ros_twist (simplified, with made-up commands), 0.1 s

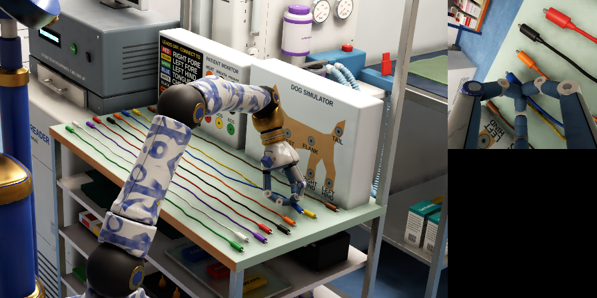R 557 44 30, 2 -50 -86, -5 86 -50, 2, tips 0 -9 129, 9 2 133, -9 2 132. Base. Camera -536 -1068 842, 57 72 -40, 80 -60 5

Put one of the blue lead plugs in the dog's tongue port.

twist: {linear: {x: 0.000, y: 0.000, z: 0.000}, angular: {x: 0.00, y: 0.00, z: 0.00}}
gripper: {position: 0.000}
thumb: {thumb_x: 0.000, thumb_y: 0.000, thumb_z: 0.000}
index: {index_x: -0.011, index_y: -0.001, index_z: 0.001}
middle: {middle_x: 0.011, middle_y: -0.014, middle_z: -0.007}
cmd_vel: {linear: {x: 0.000, y: 0.000}, angular: {z: 0.00}}
